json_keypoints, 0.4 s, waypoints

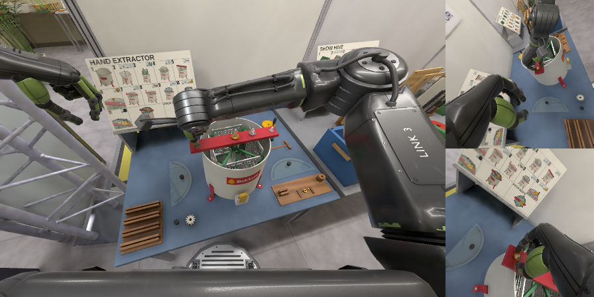R 435 97 1030, 1 0 -100, 98 21 1, 7, tips 7 31 123, 17 62 125, 6 44 71, -10 41 64, -21 39 58. L 359 300 1193, 0 0 -100, -64 77 0, 15, tips 15 -32 124, 23 -62 125, 6 -62 125, -10 -40 66, -22 -39 60. Base. Camera 100 5 1395, 64 -1 -77, 0 -100 0
{"right": {"points": [433.8, 96.2, 1149.5, 421.2, 93.8, 1029.4, 447.8, 99.4, 1029.6], "thumb": [7.0, 30.6, 123.2], "index": [16.9, 61.7, 125.5], "middle": [6.1, 43.9, 71.5], "ring": [-9.8, 40.8, 63.7], "little": [-21.4, 39.5, 57.6]}, "left": {"points": [359.3, 300.3, 1313.2, 347.7, 313.7, 1193.3, 369.8, 287.2, 1193.1], "thumb": [15.4, -32.2, 123.9], "index": [23.1, -61.6, 125.2], "middle": [6.2, -61.8, 125.2], "ring": [-9.8, -40.3, 65.9], "little": [-21.7, -38.6, 59.9]}, "base": [0.0, 0.0, 0.000]}

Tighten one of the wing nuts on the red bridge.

{"right": {"points": [434.6, 95.9, 1149.5, 421.3, 93.7, 1029.5, 448.0, 98.6, 1029.5], "thumb": [14.7, 31.2, 123.7], "index": [15.2, 62.0, 125.4], "middle": [6.1, 43.9, 72.5], "ring": [-9.8, 40.8, 64.7], "little": [-21.0, 39.5, 57.5]}, "left": {"points": [359.0, 298.7, 1313.6, 347.4, 312.5, 1193.7, 369.8, 285.7, 1193.6], "thumb": [15.3, -31.7, 123.8], "index": [23.1, -61.7, 125.2], "middle": [6.2, -62.6, 125.3], "ring": [-9.8, -40.3, 65.7], "little": [-21.4, -38.5, 59.2]}, "base": [-0.1, -0.2, 0.000]}
